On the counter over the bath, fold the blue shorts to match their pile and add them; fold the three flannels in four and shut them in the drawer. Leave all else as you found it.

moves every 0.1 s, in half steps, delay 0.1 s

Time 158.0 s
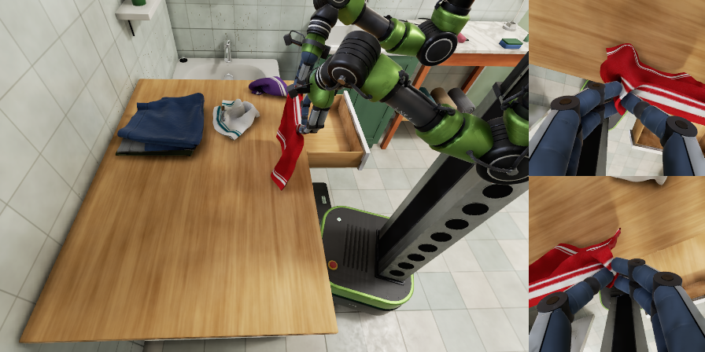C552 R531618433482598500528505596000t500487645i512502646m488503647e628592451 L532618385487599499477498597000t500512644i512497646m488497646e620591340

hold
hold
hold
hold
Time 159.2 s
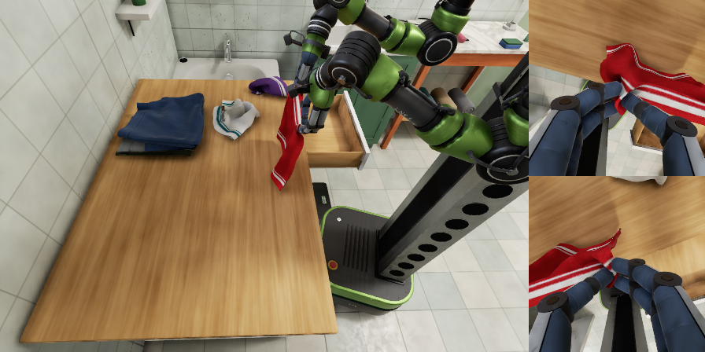C552 R531618433482598500528505596000t500487645i512502646m488503647e628592451 L532618385487599499477498597000t500512644i512497646m488497646e620591340

R512500500 L512498500
R520500500 L522498500
R530500502 L531498500502500500500
R534498502 L535500500
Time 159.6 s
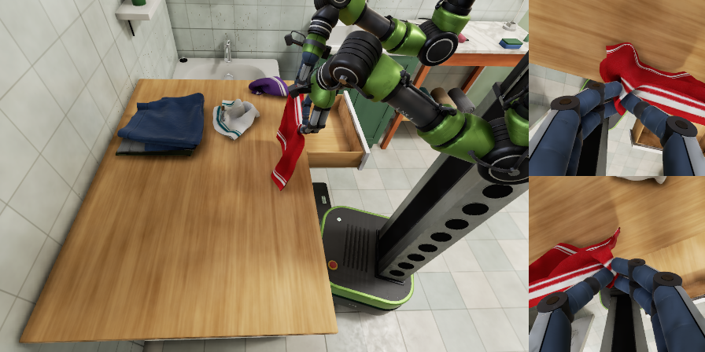C552 R532618433483598500528505596000t500487645i512503646m488503647e629592451 L533618385487599499477498597000t500512644i512497646m488497646e622591340

R536498503 L536500501
R538500501 L538500501
R538502501 L540502501
R540502501 L540502501
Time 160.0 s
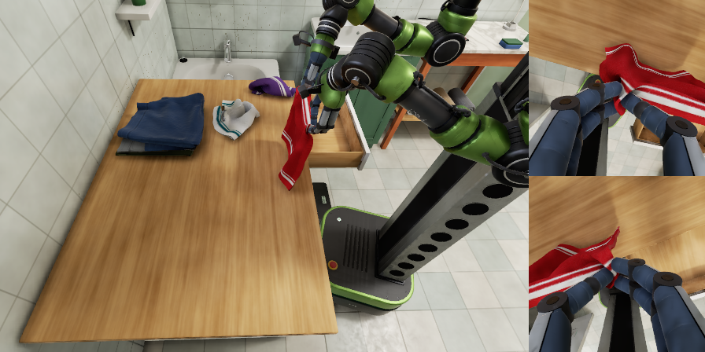C552 R538618433482598500528505596000t500487645i512502646m488503647e634592451 L539618385486599500477497597000t500512644i512497646m488497646e627590337

R540502503498502500500 L544502502
R540504503 L542504502
R528512501498500498500 L531512500
R512518500501500496500 L513518498
